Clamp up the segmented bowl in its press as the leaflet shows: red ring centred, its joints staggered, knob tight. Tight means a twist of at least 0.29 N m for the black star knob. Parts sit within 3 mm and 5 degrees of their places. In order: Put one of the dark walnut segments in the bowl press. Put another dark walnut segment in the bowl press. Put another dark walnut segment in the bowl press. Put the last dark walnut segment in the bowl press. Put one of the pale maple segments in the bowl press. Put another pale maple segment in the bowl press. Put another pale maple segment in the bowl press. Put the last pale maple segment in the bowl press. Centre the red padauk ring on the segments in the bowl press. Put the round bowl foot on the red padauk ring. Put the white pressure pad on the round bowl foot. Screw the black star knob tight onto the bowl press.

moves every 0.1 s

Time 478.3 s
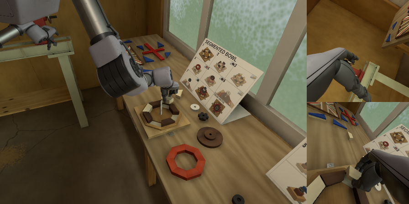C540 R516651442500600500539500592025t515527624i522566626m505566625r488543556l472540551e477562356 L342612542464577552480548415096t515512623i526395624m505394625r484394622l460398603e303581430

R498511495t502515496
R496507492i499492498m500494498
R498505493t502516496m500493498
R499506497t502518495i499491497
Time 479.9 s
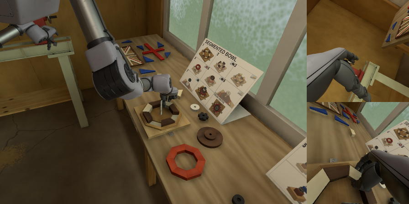C540 R515657441500600500539500592027t514525624i522567625m505567625r488543556l472540551e473566358 L342612542464577552480548415096t515512623i526395624m505394625r484394622l460398603e303581430

Ri500501500m500501500
R500498500t500499500i500501500m500501500
R500496501t500497500i500503500m500503500
R500487503t500493500i501507500m500507500r500499503l500499502
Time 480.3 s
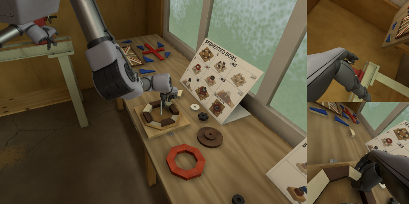C540 R515656441500600500539500592031t514523624i522568625m505569625r488543556l472540551e473566358 L342612542464577552480548415096t515512623i526395624m505394625r484394622l460398603e302581430

R500479509500503500500t501492500i501509500m500509500r500498506l501498505
R499480528500509500500r500498508l501498506
R497488549501516500500l500499505
R495494562501520500500r500500504l500500503
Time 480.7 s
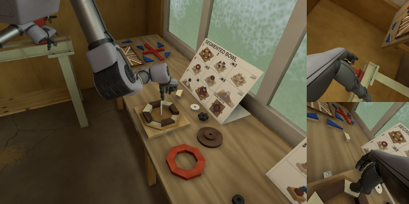C540 R515649452500600500550500587047t515516624i523577625m505577625r489540563l473538557e471571362 L342612542464577552480548415096t515512623i526395624m505394625r484394622l460398603e303581430

R496497566500521500500l500500502
R497498566499521500500r500500502
R497499568500522499500t500501500
R496499566500522499500
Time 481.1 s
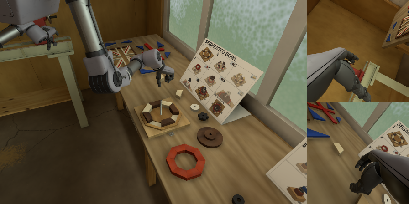C540 R514648476499600500571501570047t515515624i523577625m505578625r489540566l473538559e457587392 L342612542464577552480548415096t515512623i526395624m505394625r484394622l460398603e303581430

R495499566500522500500
R496499565500521500500
R497499558499519499500
R497499544499514499500
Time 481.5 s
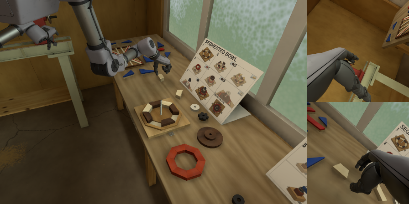C540 R512648506499600500591501541047t515516624i523577625m505578625r489540566l473538559e450588425 L342612542464577552480548415096t515512623i526395624m505394625r484394622l460398603e303581430

R498499531500509499500
R499500514500505500500
hold
hold
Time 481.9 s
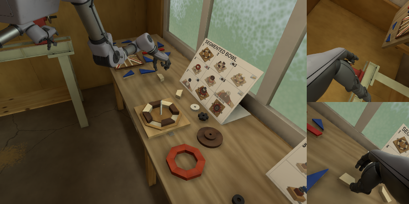C540 R511647514500600499594501533047t515516624i523577625m505578625r489540566l473538559e450586435 L342612542464577552480548415096t515512623i526395624m505394625r484394622l460398603e303581430

hold
R500510500
R501520500
R500525500
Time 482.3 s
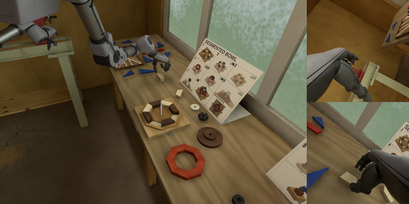C540 R511652514499600499594501533047t515516624i523577625m505578625r489540566l473538559e451586436 L342612542464577552480548415096t515512623i526395624m505394625r484394622l460398603e302581430

R500524500501500499500
R500522500
R500518499
R500510500
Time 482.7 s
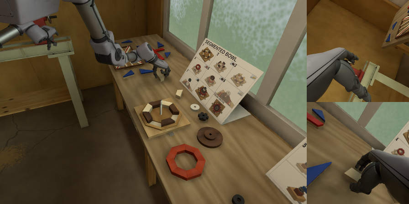C540 R511661514500600500594500533047t515516624i523577625m505578625r489540566l473538559e452585438 L342612542464577552480548415096t515512623i526395624m505394625r484394622l460398603e303581430

R500503501
hold
hold
Rt500502500i500498500m500498500
Rt500505500i500495500m500494500
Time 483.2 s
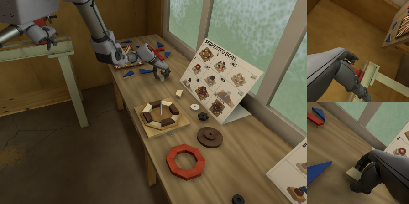C540 R512662514500600500594500533045t515517624i523576625m505577625r489540566l473538559e452584439 L342612542464577552480548415096t515512623i526395624m505394625r484394622l460398603e303581430

R500499500t500508500i499492500m500491500
Rt500510500i499490500m500490500
Rt500504500i500495500m500495500
Rt500503500i500495500m500496500
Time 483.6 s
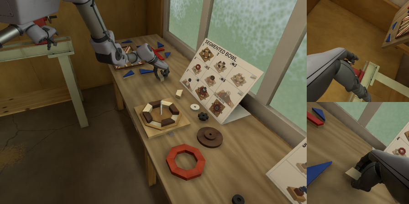C540 R512661514500600500594500533028t515525624i522568625m505567626r489540566l473538559e452584439 L342612542464577552480548415096t515512623i526395624m505394625r484394622l460398603e302581430

Rt500503499i500498499m500498499
Rt501512497i500495498m500494497r500500498l500500498
Rt502520494i499492497m500491496r500500497
Rt502520494i499491498m500491497l500500497
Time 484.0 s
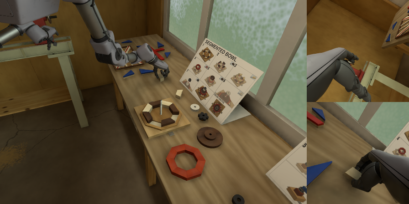C540 R512661514500600500594500533025t515527624i522566625m505566625r489540564l473538557e452584439 L342612542464577552480548415096t515512623i526395624m505394625r484394622l460398603e302581430

R500498500t502520494i499490498m500490497r500500497
R500489499r500500497l500500498
R499479497500499500500l500500498
R496471487500495500500r500500497l500500498
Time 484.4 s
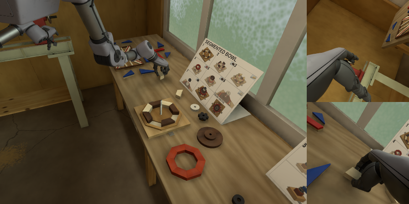C540 R511655514500600501594499534025t515527624i522566625m505566625r489540561l473538555e451585436 L342612542464577552480548415096t515512623i526395624m505394625r484394622l460398603e302581430

R492469474499491501500
R488473458499487500500r500501497l500501498
R486479449500483500500
R484482445500482500500t501518494r500501498l500501498
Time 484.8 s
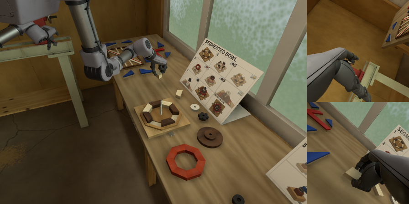C540 R506645496500600500585500553024t515527624i522566625m505566625r488541557l473539552e446590415 L342612542464578552480548415096t515512623i526395624m505394625r484394622l460398603e302581430

R484481446500481500500
R485482449500482501500
R486484453499484501500t502519495r500501499l500501499
R490488464499488500500
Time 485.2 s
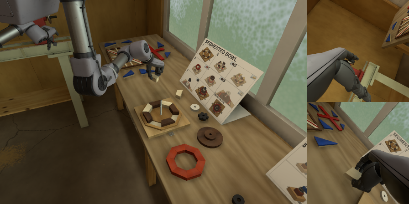C540 R499637475501600500570500572025t515527624i522566625m505566625r488542556l472540551e445587387 L342612542464578552480548415096t515512623i526395624m505394625r484394622l460398603e302581430

R493492476500492500500
R497496489500496501500
R499499496500498501500
R500500500t502517495i499492497m500491496
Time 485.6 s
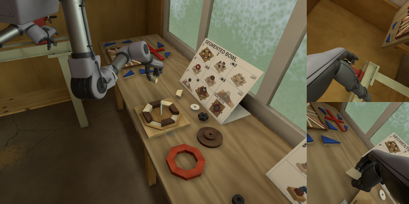C540 R498636471500600500565500576025t515527624i522566625m505566625r488543556l472540551e447584379 L342612542464577552480548415096t515512623i526395624m505394625r484394622l460398603e302581430

Ri499492498m500492497
Rt502516496 B500499499
Rt502518495i499491498m500491497 B502494489
B507486472
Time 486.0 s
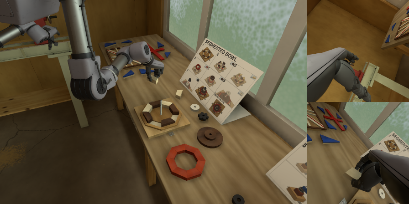C540 R500636468500600500567500574025t515526624i522566625m505566625r488543556l472540551e447584378 L345612543465577553478548415096t515512623i526395624m505394625r484394622l460398603e303581431

B511478455
B513473444
B513473443
Rt501517496m500492497 B511477453
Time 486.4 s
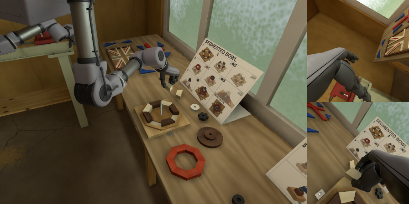C540 R520635451500600500578500563025t515526624i522566625m505566625r488543556l472540551e452584370 L378612548474577558465548420096t515512623i526395624m505394625r484394622l460398603e318581444

B507486471
hold
Rt502516496i499492498
Rt502515496i500493498
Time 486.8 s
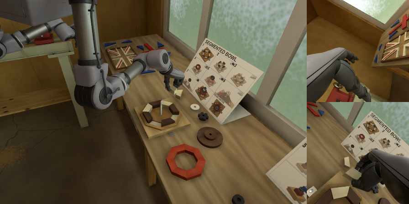C540 R522636447500600500580500560025t515526624i522566625m505566625r488543556l472540551e454584367 L384612549476577558463548421096t515512623i526395624m505394625r484394622l460398603e323581448

Rt501514496m500493497
hold
hold
Rt502516496
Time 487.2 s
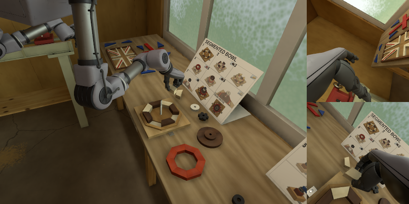C540 R522636447500600500580500560025t515526624i522566625m505566625r488543556l472540551e453584367 L384612549476577558463548421096t515512623i526395624m505394625r484394622l460398603e323581448

Rt502517495i499492498m500492497
hold
hold
R501501489500498500500
R503503475500497500500
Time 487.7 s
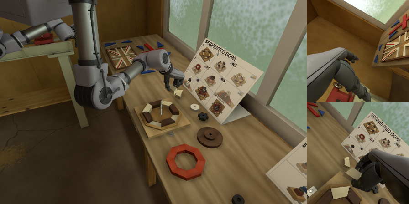C540 R523636446500600500579500561025t515526624i522566625m505566625r488543556l472540551e454584365 L384612549476577559463548421096t515512623i526395624m505394625r484394622l460398603e323581448

R506506458500495500500
R506508448500492500500
R504509441500490500500
R499510441500489500500
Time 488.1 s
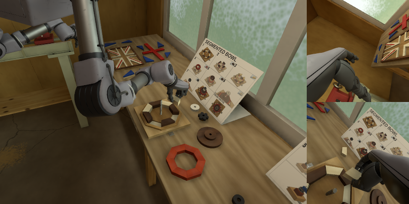C540 R525639425500600500572500569025t515526624i522566625m505566625r488543556l472540551e467567341 L384612549476578558463548421096t515512623i526395624m505394625r484394622l460398603e323581448

R486513446500485500500
R472515454500482500500
R458514473501481500500
R450513491501482501500
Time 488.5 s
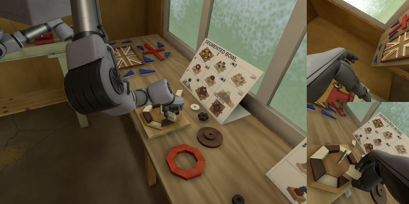C540 R514644406501600500553500585025t515526624i522566625m505566625r488543556l472540551e468551327 L384612549476578558463548421096t515512623i526395624m505394625r484394622l460398603e323581448

R457510502500486501500
R470507504500490500500
R485503502500494500500
hold
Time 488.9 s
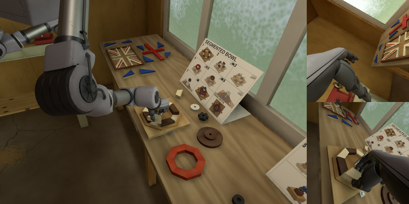C540 R501648407501600500540499592025t515526624i522566625m505566625r488543556l472540551e456554328 L384612549476577558463548421096t515512623i526395624m505394625r484394622l460398603e323581448

hold
hold
R500504501500499501500
R500508502
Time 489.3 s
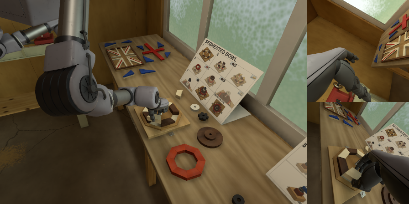C540 R500648407500600500539500592025t515526624i522566625m505566625r488543556l472540551e456554328 L384612549476577558463548421096t515512623i526395624m505394625r484394622l460398603e323581448

R500512502
R501514502
R502512505
R503507508
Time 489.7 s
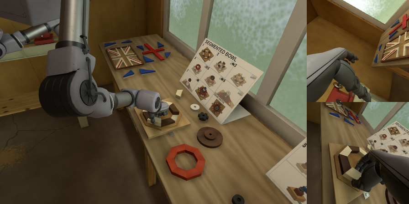C540 R501653408500600500539500592025t515526624i522566625m505566625r488543556l472540551e455558331 L384612549476577558463548421096t515512623i526395624m505394625r484394622l460398603e323581448

R502505506
R501505502
R500505498
R499504497
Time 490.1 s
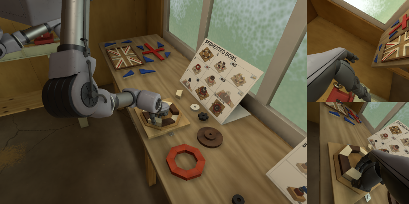C540 R501655409500600500539500592025t515526624i522566625m505566625r488543556l472540551e454561333 L384612549476577558463548421096t515512623i526395624m505394625r484394622l460398603e323581448

R499504497
R499505499
hold
hold
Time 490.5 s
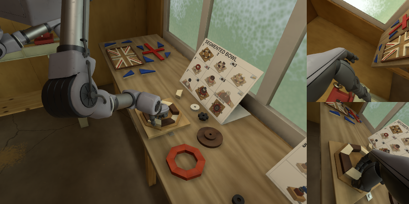C540 R501657409500600501539500592026t515525624i522566625m505566625r488543556l472540551e453561334 L384612549476577558463548421096t515512623i526395624m505394625r484394622l460398603e323581448

Rt502519495i499491497
hold
Rt502515496i500493498m500494498
Rt501505499i500498500m500498500
R500500500t500499500i500501500m500501500
hold
R500499500t500499500i500501500m500501500
Ri500501500m500501500
R500497500t500497500i500503500m500503500
R500487500t500493500i501507500m500507500r500499503l500499502
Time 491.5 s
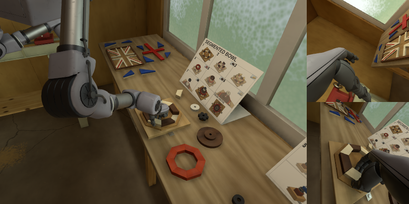C540 R501656409500600500539500592030t515523624i522568625m505568625r488543556l472540551e454561333 L384612549476577558463548421096t515512623i526395624m505394625r484394622l460398603e323581448

R500475499t500492500i501509500m500509500r500498506l501498505
R501463499t500495500r500497506l501498506
R501456500r500499506l500499505
R503454505500503500500r500500504l500500504
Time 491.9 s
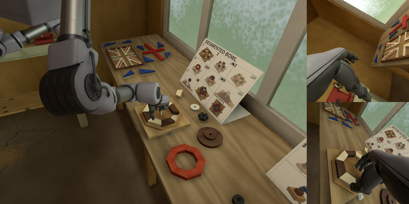C540 R501642408500600500539500592046t515516624i523577625m505577625r489540563l473538557e460550326 L384612549476578558463548421096t515512623i526395624m505394625r484394622l460398603e323581448

R506458512500508500500r500500503
R516472529500520499500
R526488545500532499500r500500501
R530500556500539500500
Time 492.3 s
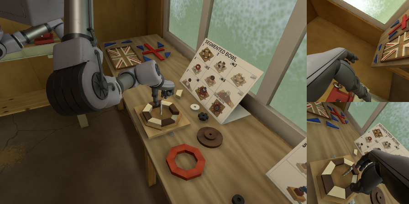C540 R507630416500600500556500583046t515516624i523577625m505577625r489540565l473538559e459557330 L385612549476578558463548421096t515512623i526395624m505394625r484394622l460398603e323581448

R531505557500540500500
R531511556500540500500
R530516556500539500500
R529520556499538500500
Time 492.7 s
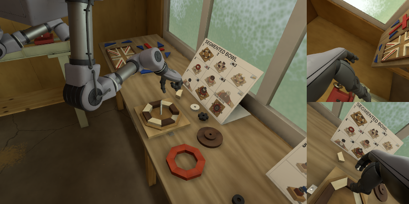C540 R521634442499600501595501532046t515516624i523577625m505577625r489540566l473538559e447585370 L384612549476577559463548421096t515512623i526395624m505394625r484394622l460398603e323581448

R529523555499538500500
R527524552499536499500
R525524548500532499500
R519518536500524499500
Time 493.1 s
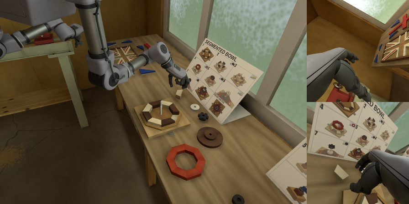C540 R533644463499600500598501481046t515516624i523577625m505577625r489540566l473538559e455590405 L384612549476577559463548421096t515512623i526395624m505394625r484394622l460398603e323581448

R512512524500517500500
R506507512500509500500
hold
hold
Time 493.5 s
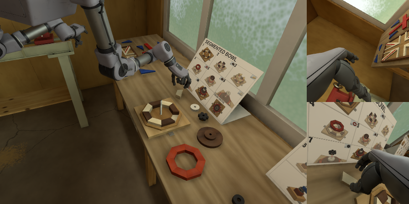C540 R536647469500600500594500466046t515516624i523577625m505577625r489540566l473538559e460588415 L384612549476577559463548421096t515512623i526395624m505394625r484394622l460398603e323581448

hold
hold
hold
R500509500
R500519500
